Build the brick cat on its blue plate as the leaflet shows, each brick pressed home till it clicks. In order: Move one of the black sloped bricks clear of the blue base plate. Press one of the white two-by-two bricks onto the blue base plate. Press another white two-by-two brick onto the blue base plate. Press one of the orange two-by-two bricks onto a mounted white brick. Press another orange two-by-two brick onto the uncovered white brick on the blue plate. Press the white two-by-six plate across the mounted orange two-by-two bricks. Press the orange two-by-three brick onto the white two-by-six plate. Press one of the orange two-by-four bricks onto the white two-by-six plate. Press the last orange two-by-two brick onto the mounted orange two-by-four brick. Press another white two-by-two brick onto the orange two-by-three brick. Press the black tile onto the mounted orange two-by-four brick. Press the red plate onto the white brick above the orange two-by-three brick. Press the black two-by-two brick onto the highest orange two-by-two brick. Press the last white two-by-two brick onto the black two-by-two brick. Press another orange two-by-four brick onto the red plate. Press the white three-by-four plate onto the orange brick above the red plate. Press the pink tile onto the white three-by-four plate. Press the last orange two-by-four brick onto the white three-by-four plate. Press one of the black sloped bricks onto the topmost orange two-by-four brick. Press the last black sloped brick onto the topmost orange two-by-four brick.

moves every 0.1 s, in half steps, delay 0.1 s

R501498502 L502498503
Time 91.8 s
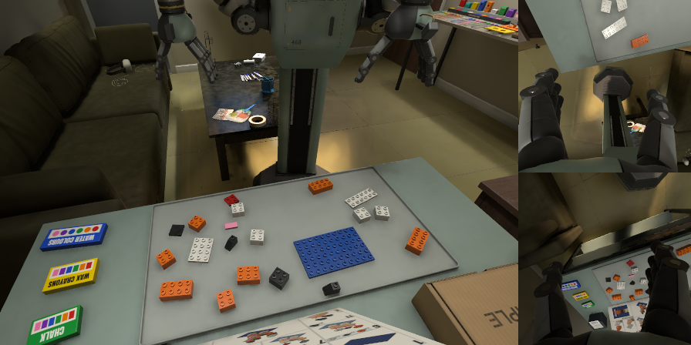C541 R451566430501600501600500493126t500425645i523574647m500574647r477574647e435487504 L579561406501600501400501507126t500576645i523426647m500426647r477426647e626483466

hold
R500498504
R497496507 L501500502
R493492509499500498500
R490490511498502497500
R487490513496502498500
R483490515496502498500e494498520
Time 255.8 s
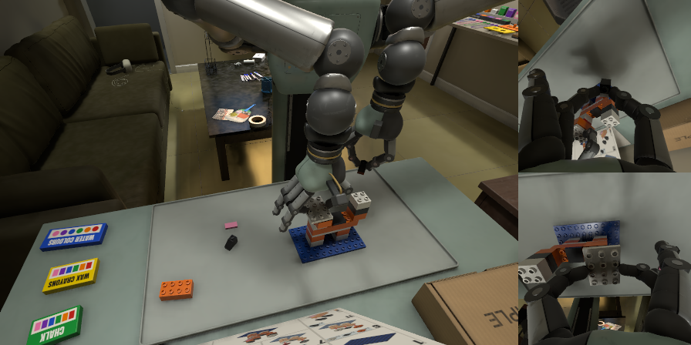C541 R529609345501600500403501476041t500468627i523578645m500527629r477579645e472512387 L562600375495600502588505453009t500514644i523411640m500488646r477418644e632507399

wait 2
R498510501t500508499i500499500m500484496r500499500
R498504501t500505499m500489497
R498500501t500502499i500501500m500496499
R499498503t500500499i500501500m500500499r500501500
R499498503t500499500m500501500
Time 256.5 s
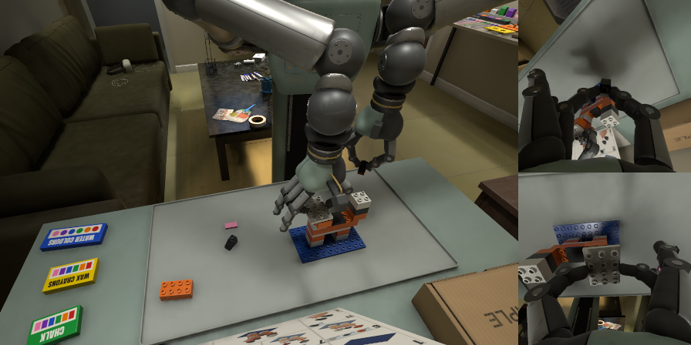C541 R529609345501600501403501476041t500468628i523578645m500527629r477578645e472512387 L562600374495600502588505453009t500514644i523411640m500488646r477418644e632507399

R499496503t500499500m500502500
Rt500498500m500502500
R499496503t500497503i500505497m500505502r500505497
R499488503t500494508i500514492m500508507r500514492
R501480502t500500505i500524484m500499501r500523485
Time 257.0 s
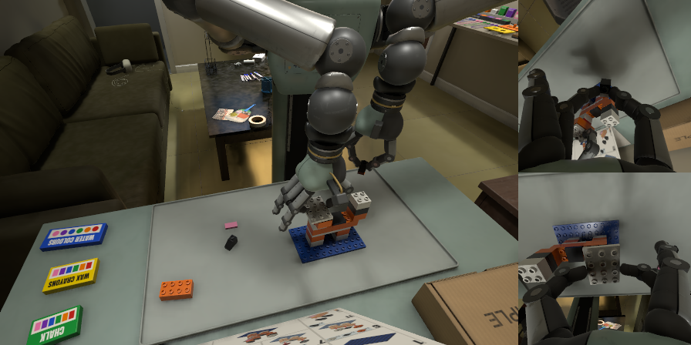C541 R529609345500600501403500476044t500467627i523579645m500528629r477579645e472512388 L562600374495600502588505453009t500514644i523411640m500488646r477418644e632507399

R504486502t500506499
R505496504t500507496i500512491m500496497
R506500506m500498499
R506500506m500496499
R508500505t500502500m500495500r500501499
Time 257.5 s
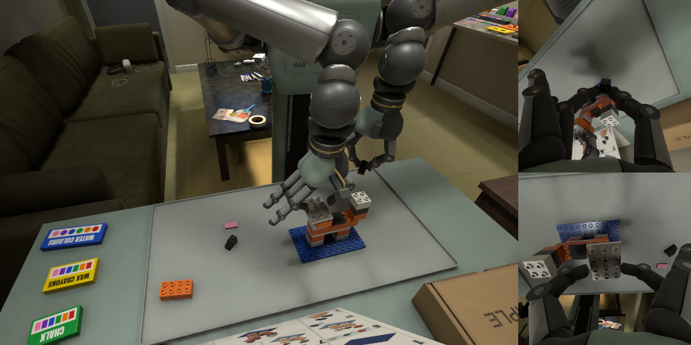C541 R530606345500600501403500476041t500470630i523603629m500529631r477602630e473511388 L562600374495600502588505453009t500514644i523411640m500488646r477418644e632507399

R508500505498500501500t500505500m500495500
Rt500506500m500495500
Rm500495500
Rm500495500
Rt500502500m500495500
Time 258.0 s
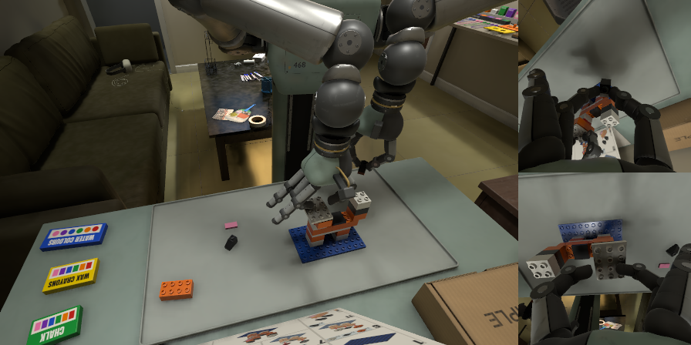C541 R531607346500600500403500476030t500475629i523603629m500522631r477601630e474511388 L562600375495600502588505453009t500514644i523411640m500488646r477418644e632507399

R499500503t500503500m500495500
Rt500503500m500495500
Rt500504500m500495500
Rt500504500m500495500
R499502503t500504500m500495500
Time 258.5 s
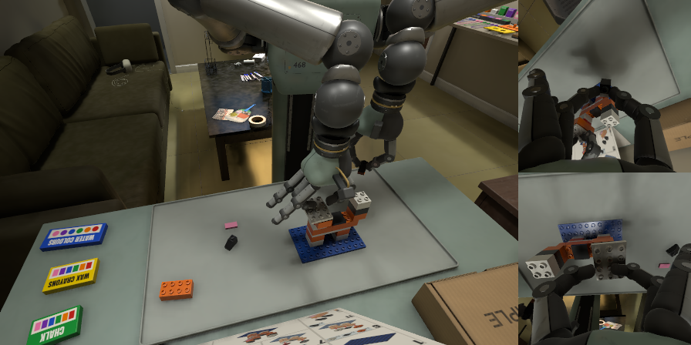C541 R531607346500600500403500476019t500478629i523603629m500515631r477601630e474511388 L562600374495600502588505453009t500514644i523411640m500488646r477418644e632507399

R499506503t500505500m500495500
R499510503t500505499m500495500
R499510503t500500499m500496500
R499514503m500496501
R499516503
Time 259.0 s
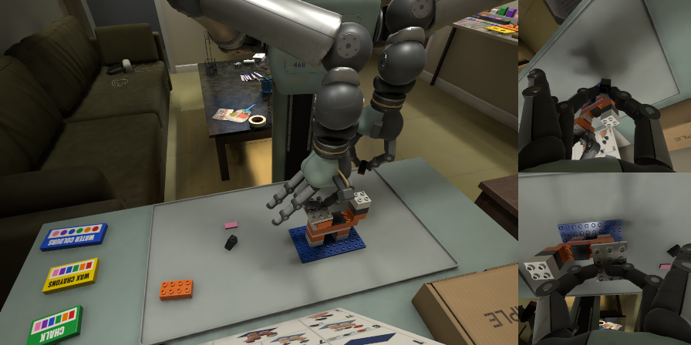C541 R531608346500600500403500476008t500482630i523603629m500508629r477601630e474511388 L562600375495600502588505453009t500514644i523411640m500488646r477418644e632507399

R499520503
R499522503t500502500m500501503
R499520503t500504500i500499501m500501502r500500499
Rt500505499i500495504m500499501r500497503
Ri500493506r500494505
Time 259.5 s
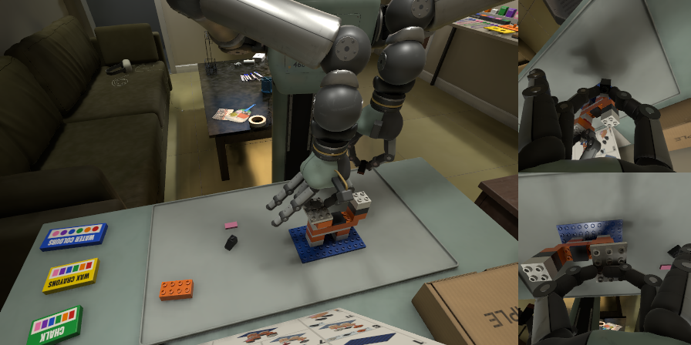C541 R531609346500600499403500476006t500481628i523603629m500505626r477601631e473512387 L562600375495600502588505453009t500514644i523411640m500488646r477418644e632507399

Ri500493506m500500503r500494504
Ri500494505r500495504
Ri500494504r500495504
Ri500496503r500494504
Rr500497502
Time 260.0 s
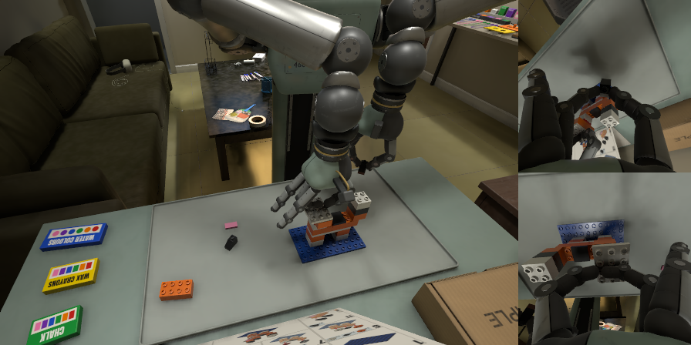C541 R532609346500600499403500475002t500483627i523593637m500503625r477594637e474512387 L562600375495600502588505453009t500514644i523411640m500488646r477418644e632507399

Ri500497502
Ri500499501r500499501
hold
Ri500499500r500499501
R495512503i500500499r500502499
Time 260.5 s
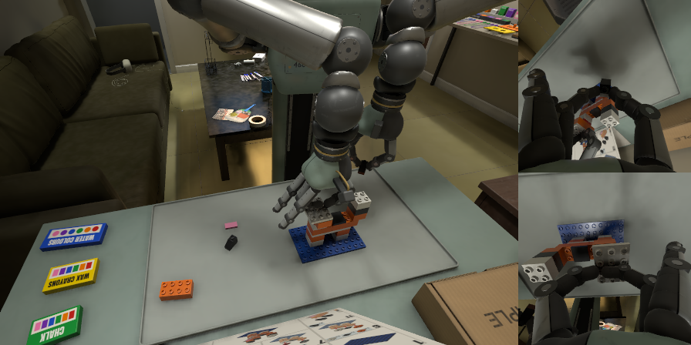C541 R532609346500600499403500475002t500483627i523591639m500503625r477590640e474512387 L562600375495600502588506453009t500514644i523411640m500488646r477418644e632507399

R494508501i500499500 Lt500477489m500538474
R494504501i500496502
R496502500i500493504
R496508500
R496514500
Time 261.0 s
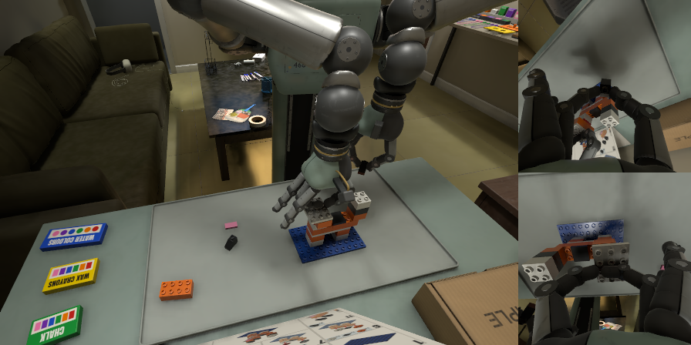C541 R532609346500600500403500475002t500483628i523585641m500503626r477590639e474512387 L562600375495600502588506453009t500514644i523411640m500488646r477418644e632507399

R496518500i500498501
R496520500
R495520499
hold
hold
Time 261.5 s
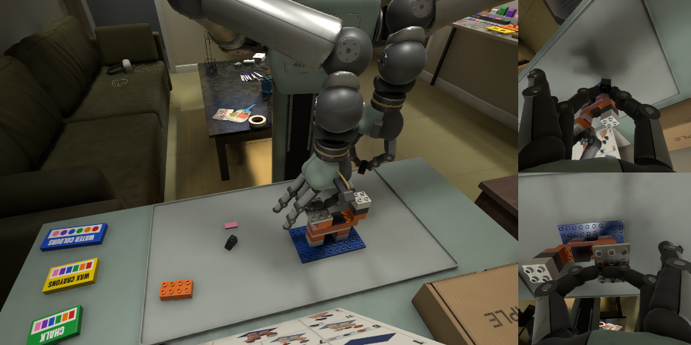C541 R532609346500600499403500476001t500484627i523582643m500503625r477590639e474512387 L562600375495600502588505453009t500515644i523411640m500488646r477418644e632507399

hold
R494518501
hold
hold
R494520501
R494522501
R494522501
hold
R494522501
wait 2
